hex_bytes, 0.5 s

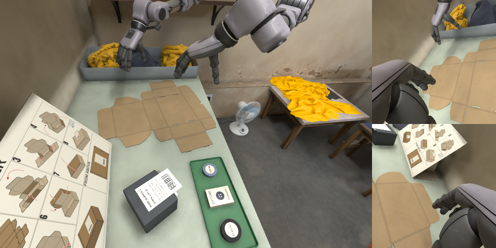R -205 373 757, 0 100 0, -51 0 -86, 96, tips 15 -12 123, 26 105 124, 5 106 125, -16 106 122, -40 102 103. L 58 271 495, 0 100 0, 92 0 -39, 96, tips 15 12 123, 26 -105 124, 5 -106 125, -16 -106 122, -40 -102 103. Base. Camera 566, 5 70 71, 100 -7 0

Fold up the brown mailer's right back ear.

800800800800800800000800800800800800800800800800800800800800800800800800800800800800000800800800800800800800800800800800800800800800810C69422
